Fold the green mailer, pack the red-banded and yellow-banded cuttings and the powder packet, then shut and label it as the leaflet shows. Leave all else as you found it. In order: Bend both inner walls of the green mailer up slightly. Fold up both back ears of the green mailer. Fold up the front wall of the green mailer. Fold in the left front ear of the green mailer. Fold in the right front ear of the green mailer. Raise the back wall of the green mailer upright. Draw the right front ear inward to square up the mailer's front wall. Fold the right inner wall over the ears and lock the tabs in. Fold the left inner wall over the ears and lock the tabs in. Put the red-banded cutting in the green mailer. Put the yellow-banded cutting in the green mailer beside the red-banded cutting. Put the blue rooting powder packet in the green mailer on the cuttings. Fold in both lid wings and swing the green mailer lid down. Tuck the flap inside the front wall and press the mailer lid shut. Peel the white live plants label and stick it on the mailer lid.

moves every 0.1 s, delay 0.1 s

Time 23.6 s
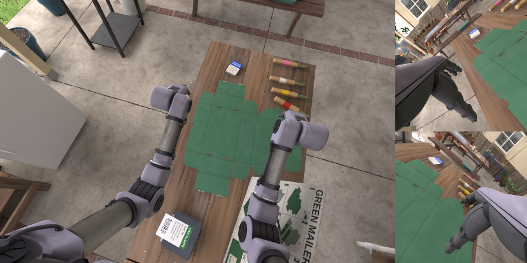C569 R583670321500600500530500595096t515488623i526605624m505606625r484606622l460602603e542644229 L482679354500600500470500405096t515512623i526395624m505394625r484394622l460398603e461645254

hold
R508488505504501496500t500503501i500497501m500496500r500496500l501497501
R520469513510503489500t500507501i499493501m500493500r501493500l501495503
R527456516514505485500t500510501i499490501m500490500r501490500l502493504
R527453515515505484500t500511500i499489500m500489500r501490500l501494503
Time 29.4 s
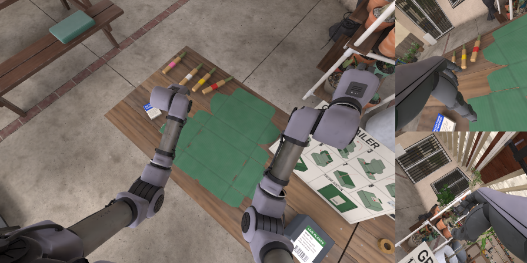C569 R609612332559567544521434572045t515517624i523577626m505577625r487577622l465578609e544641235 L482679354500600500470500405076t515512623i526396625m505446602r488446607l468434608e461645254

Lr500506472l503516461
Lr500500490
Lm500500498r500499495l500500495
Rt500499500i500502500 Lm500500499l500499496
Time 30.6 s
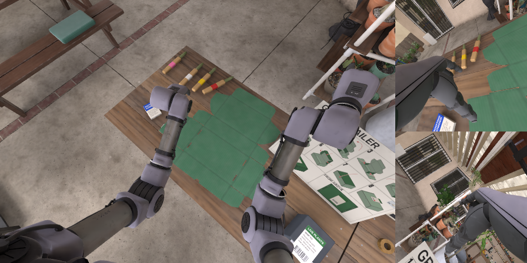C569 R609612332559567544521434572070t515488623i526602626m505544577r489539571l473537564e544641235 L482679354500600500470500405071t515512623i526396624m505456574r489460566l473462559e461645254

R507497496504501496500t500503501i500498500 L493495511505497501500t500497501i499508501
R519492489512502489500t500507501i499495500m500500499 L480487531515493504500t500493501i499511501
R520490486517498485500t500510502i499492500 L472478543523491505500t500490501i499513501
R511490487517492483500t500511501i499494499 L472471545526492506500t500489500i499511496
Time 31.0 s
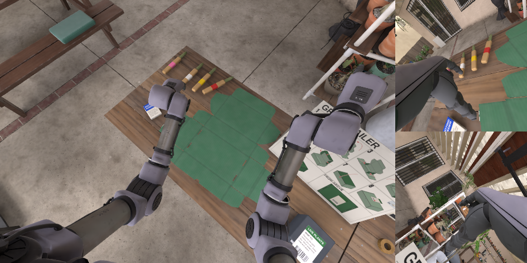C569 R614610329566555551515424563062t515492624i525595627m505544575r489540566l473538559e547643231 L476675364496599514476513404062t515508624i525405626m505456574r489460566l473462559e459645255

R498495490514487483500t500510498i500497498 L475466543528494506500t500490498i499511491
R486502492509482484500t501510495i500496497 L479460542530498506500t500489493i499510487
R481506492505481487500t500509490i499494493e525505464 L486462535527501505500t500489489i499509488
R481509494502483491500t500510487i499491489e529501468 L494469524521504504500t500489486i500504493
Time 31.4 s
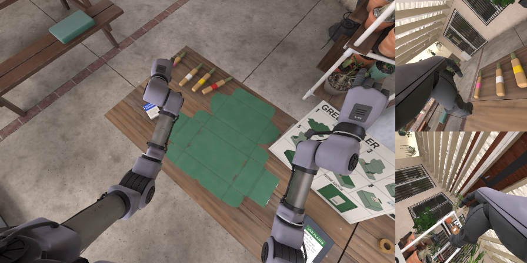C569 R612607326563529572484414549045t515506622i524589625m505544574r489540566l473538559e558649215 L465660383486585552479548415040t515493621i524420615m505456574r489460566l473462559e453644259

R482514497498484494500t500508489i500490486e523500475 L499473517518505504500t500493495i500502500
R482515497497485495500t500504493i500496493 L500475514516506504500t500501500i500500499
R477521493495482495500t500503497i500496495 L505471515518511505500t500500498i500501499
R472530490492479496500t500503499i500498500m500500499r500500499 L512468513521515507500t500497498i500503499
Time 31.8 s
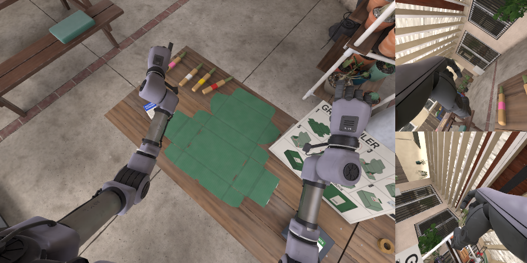C569 R603613324548525584465418545031t516515609i524579612m505544574r489540566l473538559e567649204 L465647392487567573469567433032t515486613i524423611m505456574r489460566l473462559e449644263

R475531488491481497500t500500499i500500499m500499500 L515475507518516507500t501487496i499510498m500500497r500500497l500500498e481497510
R481526489492485498500t500502499i500498498m500499500 L515486502511515505500t500499498i500500499m500501500r500501500l500501500e482498508
R485523490492488499500t500499500i500499499m500500501 L515493499507514505500t500501498m500500501l500500501
R486523490491488499500i500499499m500501500r500500501 L516494498507514505500r500500502l500500501
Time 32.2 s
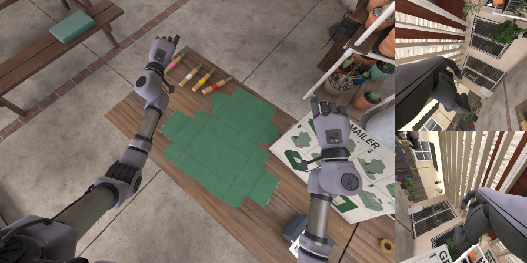C569 R592625320527535590451425544028t516517608i524576610m505543574r489540566l473538559e573648194 L472637395499549587450575458023t516480609i523428609m505457573r489460565l473463559e443642266

R483530485488486499500 L519498495506519506500
R479540478484483500500 L525505489504525509500t500501500
R479545471481483500500 L524516483500527512500
R482545468480484500500 L521524478496527513500
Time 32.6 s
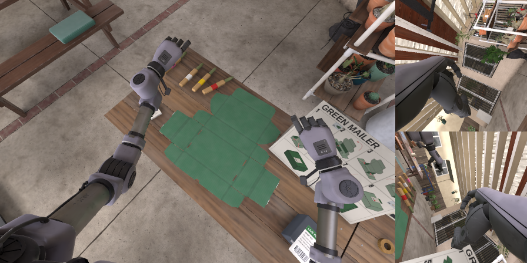C569 R583641312508552585440434546029t516516609i524576610m505544574r489540566l473538559e578646187 L482638392521543588431570482028t515483608i524424609m505456575r489460567l473462559e438641269

R484544465478485501500 L515532474492527513500
R487543462477487501500 L508537472488526513500
R491543458476488501500 L500541469484524515500
R493540457476489501500 L493542467482522515500
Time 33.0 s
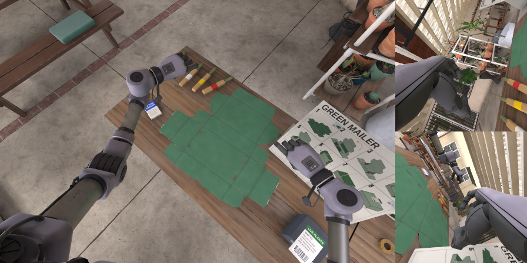C569 R576661295492577564430450551029t516516609i524576610m505544574r489540566l473538559e584642178 L489653379541560568416554504028t515484608i524424609m505456575r489460567l473462559e432638273

R496536455476491501500 L485541466481519515500
R498535452475492500500 L479540464479517516500
R501531451475493500500 L473537463478515516500
R503528452475494500500 L468533464477513516500
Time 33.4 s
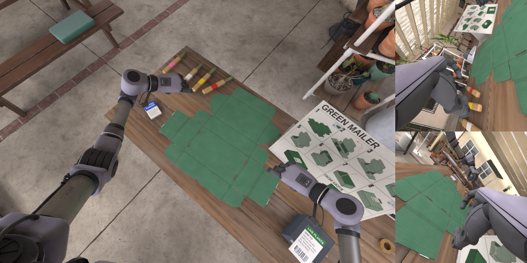C569 R575678273486594531423470556029t516516609i524576610m505544574r489540566l473538559e589637171 L482671363539585536408536515029t515484608i524424609m505456575r489460567l473462559e426635276

R503518466483496500500 L463529463475511517500
R501507486493498500500 L461524464475510517500
L472515476483506512500
L489505491493502506500
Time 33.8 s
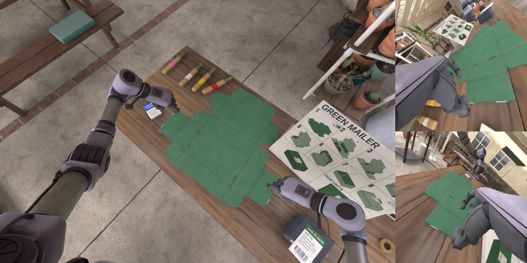C569 R575684261485598511420481558029t516516609i524576610m505544574r489540566l473538559e592634167 L466683346521598500404520520029t515484608i524424609m505456575r489460567l473462559e421632278

hold
hold
R498515500 L501515499
R497530500 L502530497
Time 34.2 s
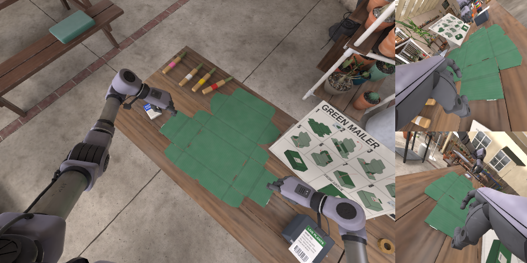C569 R576685261485598511420481557029t516516609i524576610m505544574r489540566l473538559e592634168 L465685345518598496404518520029t515484608i524424609m505456575r489460567l473462559e420632279

R496535499 L502536496
R497532500 L503533497
R497527501 L503526498
R496519502 L503519497
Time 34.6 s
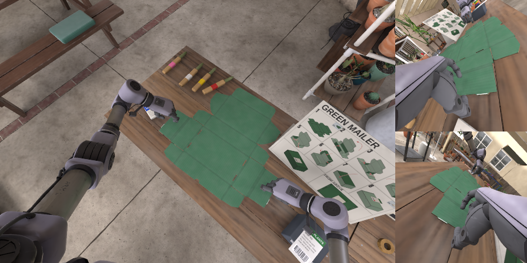C569 R574699261485598511420481557029t516516609i524576610m505544574r489540566l473538559e585639170 L466699343518598496404518520029t515484608i524424609m505456575r489460567l473462559e424632280

R496509503 L505509497
R495503504t500501500 L506503496500501500500
R492503505 L506502494
R491503506 L507502492
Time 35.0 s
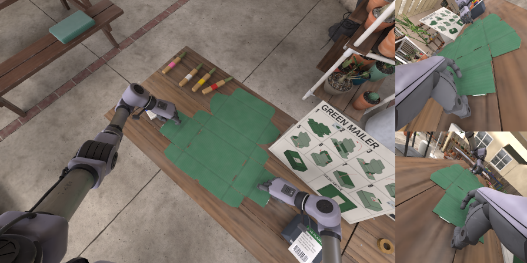C569 R572702262485598511420482558029t516516608i524576610m505544574r489540566l473538559e581642172 L468703342517598496404518521028t515484608i524424609m505456575r489460567l473462559e426632281

Rt499501501 L504502489
R495503502501498501500 L499503485499501499500
R496504500501496501500t498504500 L493503477499502499500t504497500
R497504500501494501500 L488504470499503499500t506496499
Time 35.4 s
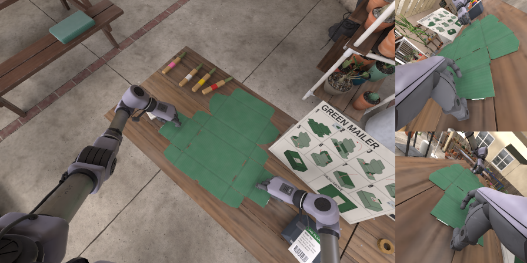C569 R571702263486599510419483556032t517513609i524576610m505544574r489540566l473538559e581642173 L467702339517599497404517522032t511487609i524424609m505456575r489460567l473462559e425634277

R498504500501492501500t497505500 L485504462499503499500t506495499
R499504500501491501500t497505500 L483504457498504499500t507494499
R499503500501490502500t496506500 L483504454498504498500t507494499
R498503500500490502500 L485503456498504498500t507493499
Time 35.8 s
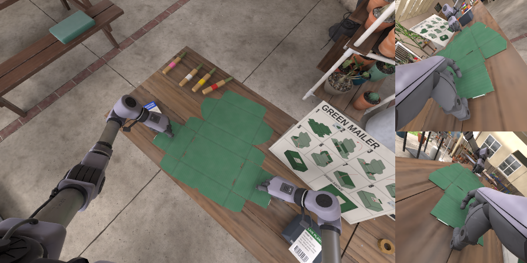C569 R572702263485599508413483547031t517514609i524576610m505544574r489540566l473538559e581643176 L459702324516599496406516528032t514487609i524424609m505456575r489460567l473462559e416640264

R497503501500491502500t496507499 L488503459498504499500t506492498
R497503501501492501500 L490503464498503499500
R496503502501494501500t497508499 L494503472498502498500t503491498
L498503481t502491498
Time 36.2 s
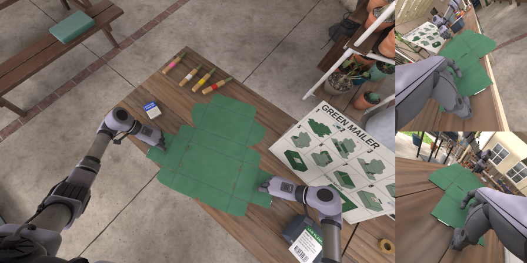C569 R572702262485599506408483536031t516514609i524576610m505544574r489540566l473538559e582643181 L453702310516599495407516533031t518486609i524424609m505456575r489460567l473462559e406643251

R496501502501498502500t497509499 L501501489499501499500t501491498
R496499501t497510499 L503499492t501490498
R496497502 L505497496499500498500
R495495502t499511498 L505495497t500490497
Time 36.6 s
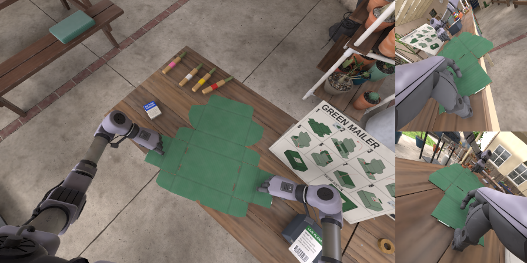C569 R572702262484599506408483534032t513513609i524576610m505544574r489540566l473538559e582643181 L451702307516599494407517534031t518486609i524424609m505456575r489460567l473462559e403642248

R495493503 L505492498t499489496
R494491502t501513496 L506490498t498489496
R493488503t502514496 L508489497t498488496
R491486503 L510487496t498488495
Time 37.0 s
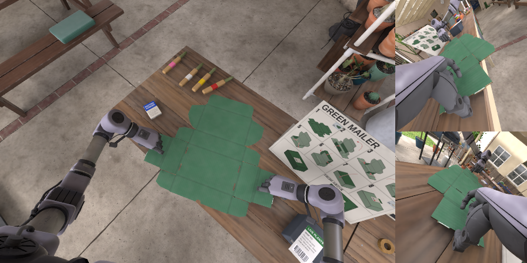C569 R572699263484598506408483534033t512512610i524576610m505544574r489540566l473538559e583643181 L452699307516598494407517534031t518486610i524424609m505456575r489460567l473462559e402642248

R488485504t503515495 L513485495t498488495
R485484505t503516494 L516484494
R479484507 L522485491t497488495
R476488507t502516494 L524489490
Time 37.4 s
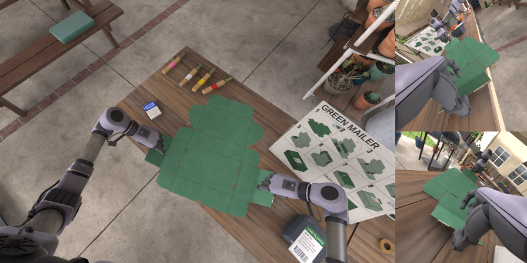C569 R569691264485599506407484534030t514515608i524576610m505544574r489540566l473538559e584642180 L455691306516599495407517534028t518483607i524424609m505456575r489460567l473462559e400642247

R489499502t502513496 L509499495
R507507495 L491506503t496497500
R515502495 L487501508t497498501
R512493503t501501501 L493492511t498500502
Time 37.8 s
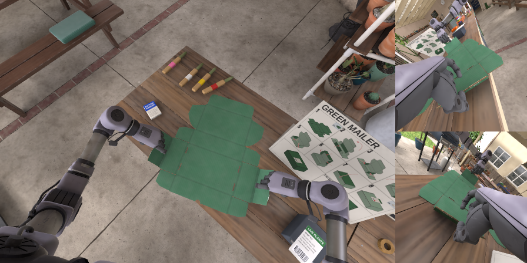C569 R568689264483598506407482534017t516528603i524576610m505544574r489540567l473538559e583642181 L455689305517598494408518534020t515475604i524424609m505456575r489460567l473462559e401642246

R505491517500502500500t499491504 L508491516500498500500t500507504
R495495528500504500500t499489504 L522496518500496500500t501509504
R490498533500505500500t499490504 L529498518500496500500
R490498532500504500500t499494502 L527498518500496500500t501504501
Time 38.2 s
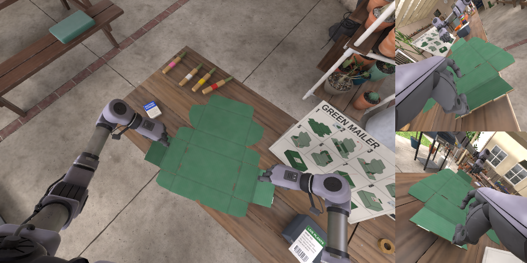C569 R569686273483598507409482537025t516520607i524576610m505544574r489540567l473538559e584643186 L461686312517598494406518530026t514481608i524424609m505456575r489460567l473462559e404642251

R494499519 L517498511t501502500
R498500506500501500500
hold
hold
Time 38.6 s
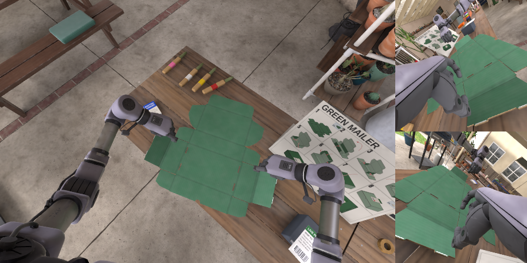C569 R566686280483598507410482540029t515516609i524576610m505544574r489540567l473538559e580645194 L467686316518598495406518528028t516483608i524424609m505456575r489460567l473462559e411643255

R501504516502503502500 L510505513500496498500
R501509531503506504500 L520510524499493496500
R501510539503507504500 L524510529499493495500
R501513535502506504500 L522512526499494495500
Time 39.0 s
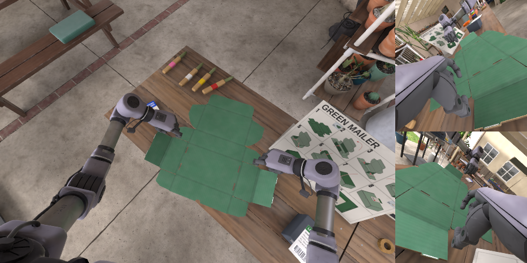C569 R567688288480597510413477544029t515516609i524576610m505544574r489540567l473538559e579645199 L472688323522597495405522521028t516483608i524424609m505456575r489460567l473462559e415643258

R499523523 L516523517500496497500
R498531512 L509531507
R496528504501501500500 L505529500
R496520502 L504520499
